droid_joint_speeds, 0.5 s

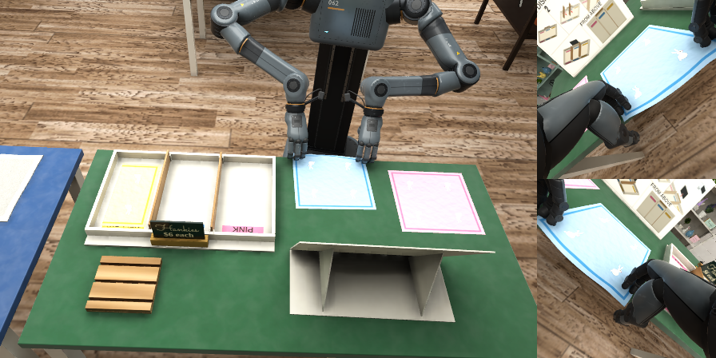R joints 62 62 -81 117 41 -57 69, 559 -99 819, -7 -3 -100, 96 26 -8, 44, tips 17 16 124, 26 76 125, 6 77 124, -15 77 121. L joints 38 52 -58 122 27 -85 78, 523 113 819, -9 0 -100, -99 -10 9, 44, tips 17 -16 124, 26 -77 124, 6 -77 125, -15 -77 121. Torso joints 590. Base. Camera 1618 -32 1825, -66 -10 -74, -20 98 4

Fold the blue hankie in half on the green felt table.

[0.00, 0.00, 0.00, 0.01, 0.00, 0.00, 0.00, 0.55, 0.000, 0.000, 0.000, -0.001, 0.000, -0.002, 0.000, 0.000, 0.000, 0.000, 0.000, 0.000, 0.04, -0.02, 0.03, -0.03, 0.05, -0.02, -0.03, 0.55, 0.000, 0.000, 0.000, 0.000, 0.000, 0.000, 0.000, 0.000, 0.000, 0.000, 0.000, 0.000, 0.000, 0.000, 0.000, 0.000]
